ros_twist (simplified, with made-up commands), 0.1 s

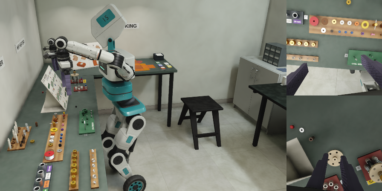R 405 -645 176, -4 6 -100, -71 -70 -1, 29. L 474 393 368, 0 0 -100, 0 -100 0, 128. Base. Camera 662 1777 899, -40 -83 -39, -90 43 1

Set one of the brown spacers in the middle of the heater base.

right_twist: {linear: {x: 0.159, y: 0.114, z: -0.072}, angular: {x: 0.05, y: 0.04, z: 0.01}}
right_gripper: {position: 0.029}
left_twist: {linear: {x: 0.000, y: 0.000, z: 0.000}, angular: {x: 0.00, y: 0.00, z: 0.00}}
left_gripper: {position: 0.128}
cmd_vel: {linear: {x: 0.000, y: 0.000}, angular: {z: 0.00}}
